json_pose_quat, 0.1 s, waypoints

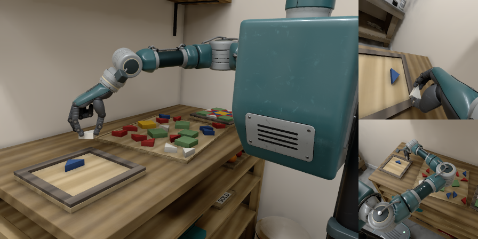R 563 116 90, 2 1 -100, 57 82 3, 25, tips 15 25 125, 24 64 126, 6 67 126, -10 41 61, -22 40 55. Base. Camera -108 494 330, 64 -73 -26, -74 -67 5
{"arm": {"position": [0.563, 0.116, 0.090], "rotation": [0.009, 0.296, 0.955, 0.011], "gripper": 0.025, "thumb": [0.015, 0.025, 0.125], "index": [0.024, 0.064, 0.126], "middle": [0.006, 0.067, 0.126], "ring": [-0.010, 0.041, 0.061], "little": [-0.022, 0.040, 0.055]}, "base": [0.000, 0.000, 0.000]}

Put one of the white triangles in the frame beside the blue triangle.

{"arm": {"position": [0.554, 0.194, 0.072], "rotation": [0.009, 0.220, 0.975, 0.012], "gripper": 0.011, "thumb": [0.016, 0.031, 0.124], "index": [0.024, 0.062, 0.125], "middle": [0.006, 0.063, 0.125], "little": [-0.021, 0.039, 0.057]}}
